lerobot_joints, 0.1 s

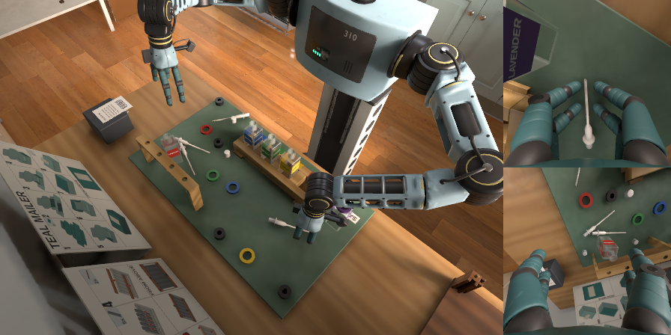R joints 66 68 -52 110 -95 101 144, 465 -316 1034, 13 5 -99, 27 96 8, 112, tips 19 -66 131, 19 66 131, -19 66 131, -19 -66 131. L joints 79 54 -104 108 -103 70 81, 431 218 825, 0 -1 -100, 91 42 0, 16, tips 19 16 131, 19 -16 131, -19 -16 131, -19 17 131. Torso joints 705. Base. Camera 793 360 1659, -40 -40 -83, -71 70 1
{"right_j1.pos": 66.4, "right_j2.pos": 68.4, "right_j3.pos": -51.6, "right_j4.pos": 110.0, "right_j5.pos": -95.2, "right_j6.pos": 100.6, "right_j7.pos": 143.8, "right_grip.pos": 100, "right_thumb_x.pos": 18.6, "right_thumb_y.pos": -65.9, "right_thumb_z.pos": 131.1, "right_index_x.pos": 18.6, "right_index_y.pos": 65.8, "right_index_z.pos": 131.2, "right_middle_x.pos": -18.6, "right_middle_y.pos": 65.8, "right_middle_z.pos": 131.2, "right_ring_x.pos": -18.6, "right_ring_y.pos": -65.8, "right_ring_z.pos": 131.2, "left_j1.pos": 79.4, "left_j2.pos": 54.2, "left_j3.pos": -103.9, "left_j4.pos": 107.7, "left_j5.pos": -103.3, "left_j6.pos": 70.4, "left_j7.pos": 81.4, "left_grip.pos": 14, "left_thumb_x.pos": 18.6, "left_thumb_y.pos": 16.3, "left_thumb_z.pos": 131.0, "left_index_x.pos": 18.6, "left_index_y.pos": -15.7, "left_index_z.pos": 130.8, "left_middle_x.pos": -18.6, "left_middle_y.pos": -16.1, "left_middle_z.pos": 131.1, "left_ring_x.pos": -18.6, "left_ring_y.pos": 16.5, "left_ring_z.pos": 130.9, "t1.pos": 705.0, "forward.pos": 0.0, "left.pos": 0.0, "turn_left.pos": 0.0}

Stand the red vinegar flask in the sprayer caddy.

{"right_j1.pos": 75.7, "right_j2.pos": 57.7, "right_j3.pos": -59.2, "right_j4.pos": 107.8, "right_j5.pos": -102.8, "right_j6.pos": 104.0, "right_j7.pos": 151.1, "right_grip.pos": 100, "right_thumb_x.pos": 18.6, "right_thumb_y.pos": -65.8, "right_thumb_z.pos": 131.2, "right_index_x.pos": 18.6, "right_index_y.pos": 65.7, "right_index_z.pos": 131.2, "right_middle_x.pos": -18.6, "right_middle_y.pos": 65.7, "right_middle_z.pos": 131.2, "right_ring_x.pos": -18.6, "right_ring_y.pos": -65.7, "right_ring_z.pos": 131.2, "left_j1.pos": 79.3, "left_j2.pos": 54.2, "left_j3.pos": -103.9, "left_j4.pos": 107.7, "left_j5.pos": -103.3, "left_j6.pos": 70.2, "left_j7.pos": 81.4, "left_grip.pos": 14, "left_thumb_x.pos": 18.6, "left_thumb_y.pos": 16.7, "left_thumb_z.pos": 130.4, "left_index_x.pos": 18.6, "left_index_y.pos": -16.1, "left_index_z.pos": 130.9, "left_middle_x.pos": -18.6, "left_middle_y.pos": -16.2, "left_middle_z.pos": 131.0, "left_ring_x.pos": -18.6, "left_ring_y.pos": 16.7, "left_ring_z.pos": 130.7, "t1.pos": 705.7, "forward.pos": -0.1, "left.pos": 0.0, "turn_left.pos": 0.0}
